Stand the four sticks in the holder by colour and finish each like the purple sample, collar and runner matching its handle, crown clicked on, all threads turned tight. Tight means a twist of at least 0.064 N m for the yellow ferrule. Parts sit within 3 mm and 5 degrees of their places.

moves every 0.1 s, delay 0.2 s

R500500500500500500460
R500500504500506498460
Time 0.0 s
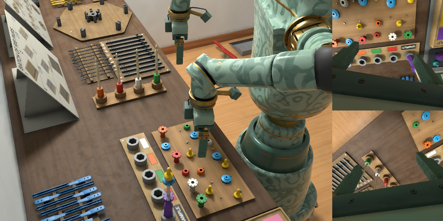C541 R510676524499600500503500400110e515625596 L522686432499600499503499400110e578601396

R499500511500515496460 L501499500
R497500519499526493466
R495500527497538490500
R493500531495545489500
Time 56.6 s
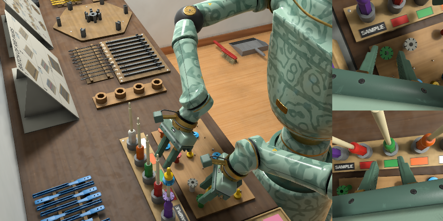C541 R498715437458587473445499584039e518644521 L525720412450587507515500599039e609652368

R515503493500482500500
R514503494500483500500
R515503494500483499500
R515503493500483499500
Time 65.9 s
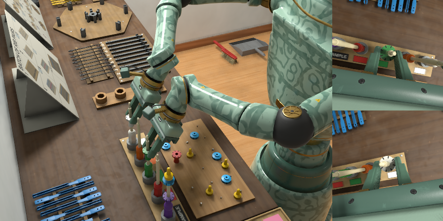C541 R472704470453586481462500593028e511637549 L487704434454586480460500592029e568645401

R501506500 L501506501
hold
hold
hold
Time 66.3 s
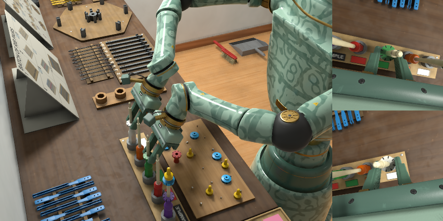C541 R472707470453586481462500593028e511638548 L487707434454586480460500592029e568647401

R500500500500500500510 L500499500500500500510
hold
hold
hold
R503499502 L503499501
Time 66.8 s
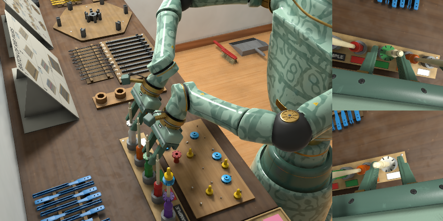C541 R472707470453586481462500593038e511638548 L487707434454586480460500592039e568647401

R508499503 L508499503
R513497505 L513498505
R517495508 L518495507
R519496509500497500500 L523499512
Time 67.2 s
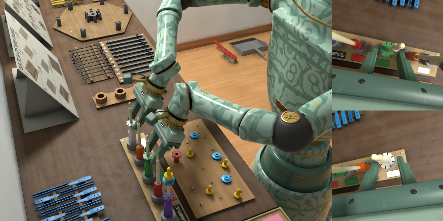C541 R475707471453586481462500592038e511638550 L490707436454586480460500592039e569647400

R518500507500490500500 L526508520
R517504507500486499500 L527519526
R517508508500484499500 L526527531
R516511509500483500500 L522526529e495513515
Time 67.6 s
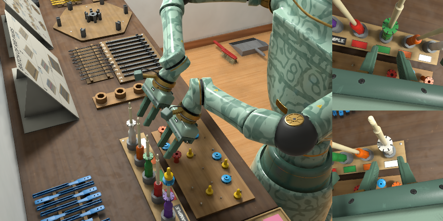C541 R483707475456586475451500587038e511637557 L501710444453586480460500592039e570648399

R516513509500482500500 L516521522
R515513508500482500500 L509513513
R514513508500483500500 L504505505
R514514508500484500500
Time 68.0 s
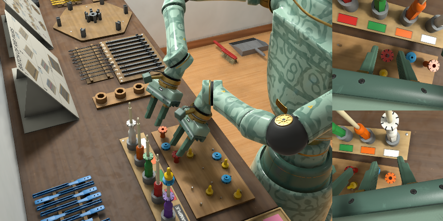C541 R490712478464586465429499570038e512640565 L508720454453586480460500592039e568653404

R514514509500484500500
R512511507500486500500
R508509505500489499500
R505506503500493499500
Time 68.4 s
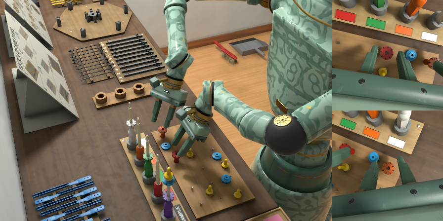C541 R496718482473586457414499551038e514642571 L508720454453586480460500592039e568653405

hold
hold
hold
R500505500e499500497 L500506500
R501511500 L500512500
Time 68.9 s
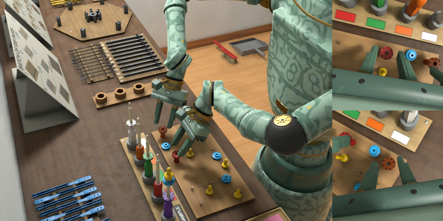C541 R497720482477587456411499546038e514642572 L508720454453586480460500592039e568653405

R501513500 L501513500
R500511500 L501511500
R500508500 L501508500
R501504500 L500505500
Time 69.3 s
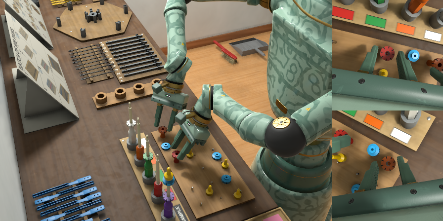C541 R497725482477587456411499546038e514645571 L508725454454586480460500592039e569657406

R501501500
L501500501
hold
hold
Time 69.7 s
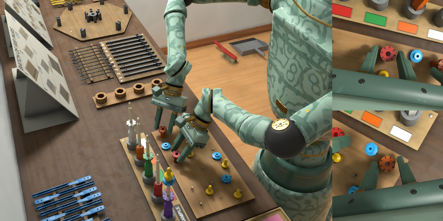C541 R497727482476587456411499546038e514646571 L508727454454586480460500592039e569658406

R500500500500500501461 L500499500500500500461
hold
R501499500500500500500
hold
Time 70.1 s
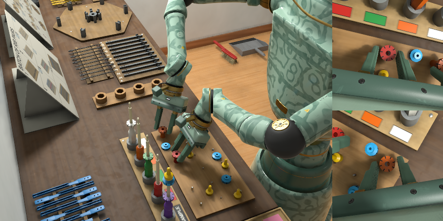C541 R497727482476586456411499546038e514646571 L508727454454586480460500592029e569658406

hold
hold
hold
hold
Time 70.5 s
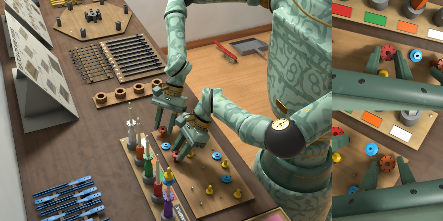C541 R497727482476587456411499546028e514646571 L508727454454586480460500592029e569658406

hold
R500496500 L501496500
R500492500 L501492500
R501488500 L500488500
R500484499500501500500 L500484499
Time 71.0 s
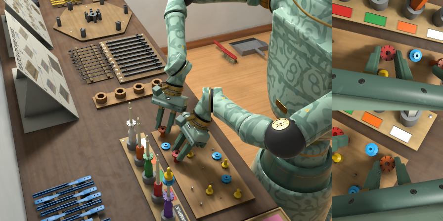C541 R497725482476586456411499546028e514645571 L508725454453586480460500592029e569657405

R498477495500505500500 L499476493
R496470489500510500500e496484490 L498469485
R494464482500514500500e494481481 L497464479
R492460478500517500500e494480475 L495460473
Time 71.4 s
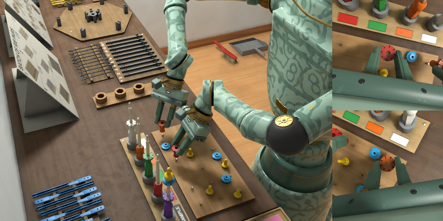C541 R496715480473586458415499553028e513640570 L507715451453586480460500592029e569650401

R492459477501518500500 L495458471
R492458476501518500500 L495458470
R492459476500517500500 L495460470
R491460476500517501500 L494460469
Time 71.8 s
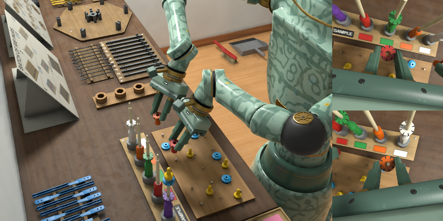C541 R492697470463587467433499574028e511630558 L505697438453586480460500592029e574639392

R491460476500518501500 L494460469
R493462477500517500500 L494464471
R495470481500513500500 L495471477
R496479487500508501500 L497480484
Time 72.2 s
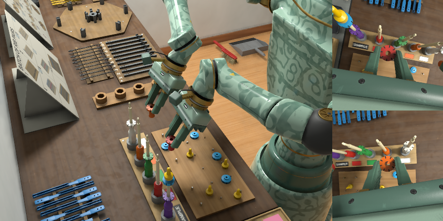C541 R488680459455587478455500589028e512621543 L503680424454586480460500592029e580630385

R498490494500504501500 L499490492
R500497499
hold
hold
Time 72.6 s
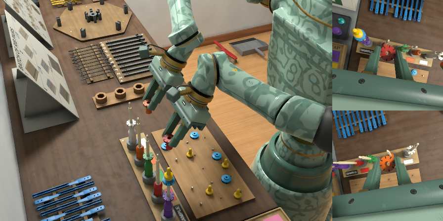C541 R487674456453586481462499593028e514618538 L502674420454586480460500592029e581628383

R493501497 L493501498
R486503494 L486503495
R483504494 L484504493
R485503494 L485504494
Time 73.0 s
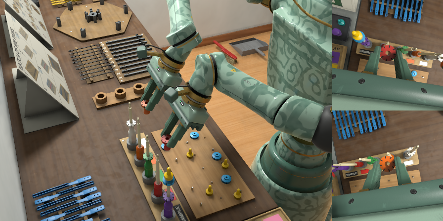C541 R484675455453587482462499592028e514619536 L499675419454586480460500592029e580629384

R492506496 L492506497
R498511499 L498510499
R500512500 L501512500
R500510501 L501511500
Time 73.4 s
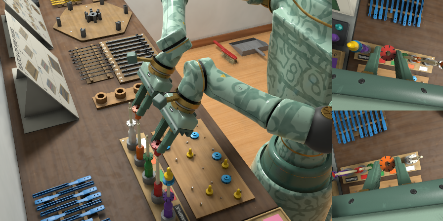C541 R480679453453586481462499592028e514622534 L494679417454586480460500592029e579632386

R501508501 L501508500
R501505500 L501505501
R501504500 L500504501
R501505500 L500505500
